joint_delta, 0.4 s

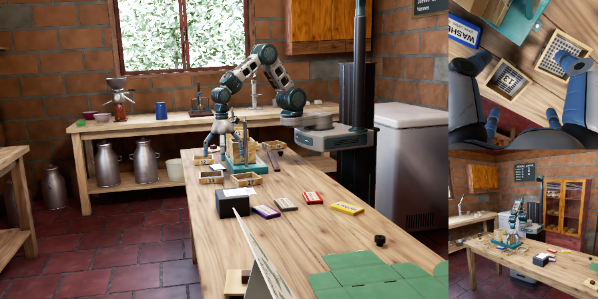R joints -8 -3 27 106 1 47 -60, 602 97 134, 0 -1 -100, 32 95 -1, 145, tips 0 -82 158, 82 0 158, 0 82 158, -82 0 158. Torso joints 595. Base. Camera 1103 1839 567, -27 -94 -22, -96 29 -5

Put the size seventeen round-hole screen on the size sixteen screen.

R435476506613496379600500t500499500m500501500r499500500 B500500500
